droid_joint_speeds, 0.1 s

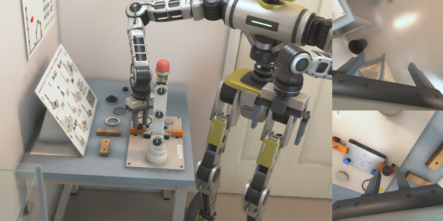R joints 63 65 -99 104 68 -61 153, 362 -319 64, 0 0 -100, 96 -29 0, 36. L joints 90 38 -76 77 -93 104 -142, 528 235 353, 0 0 -100, 0 100 0, 110. Torso joints 455. Base. Camera 1469 452 936, -74 -44 -51, -55 83 8

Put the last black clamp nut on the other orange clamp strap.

[0.05, 0.31, 0.03, 0.19, 0.17, -0.02, -0.43, 0.68, 0.00, 0.00, 0.00, 0.00, 0.00, 0.00, 0.00, 0.00, 0.000, 0.000, 0.000, 0.00]
